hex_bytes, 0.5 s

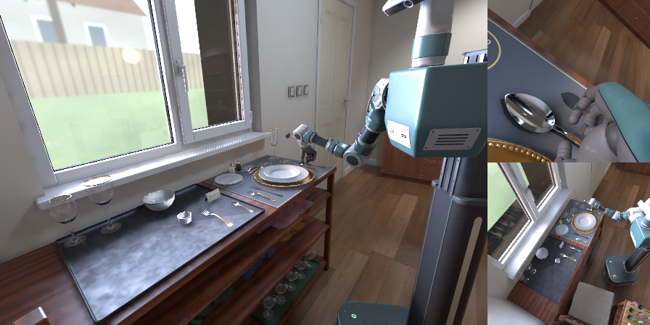R 341 463 1309, -12 99 -12, 69 17 70, 12, tips 18 28 107, 18 66 108, 6 44 74, -10 40 64, -22 40 59. Base. Camera 1245, -2 31 95, 100 7 0

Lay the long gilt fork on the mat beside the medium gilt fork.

7FB3BF76179E74436BE0980080080080080080080080080080080280D800800800800800800
